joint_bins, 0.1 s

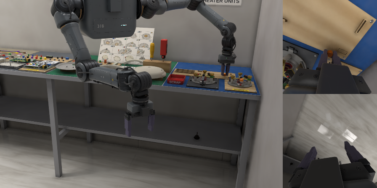R joints 30 -7 -11 69 0 -100 13, 587 -120 -2, 0 0 -100, 0 -100 0, 94. L joints 36 102 -78 80 -51 16 -135, 208 737 37, 0 0 -100, 50 86 0, 19. Torso joints 537. Base. Camera 1499 -656 531, -81 48 -34, 50 86 2

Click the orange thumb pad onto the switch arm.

128 128 128 128 128 128 128 255 135 136 132 139 117 126 130 27 128 128 128 128
